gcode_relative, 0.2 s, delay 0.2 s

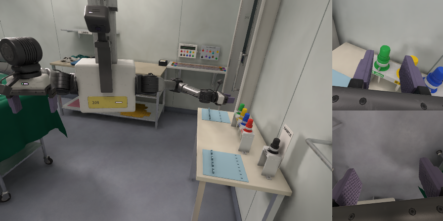R 485 -182 1184, 0 0 -100, 0 -100 0, 94. L 65 755 1035, 0 100 -9, 100 0 0, 44. Base. Camera 1099 101 1464, -88 20 -43, 19 98 7

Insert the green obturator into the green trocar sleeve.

T2 G91 G1 X0.3 Y-0.6 Z0.3
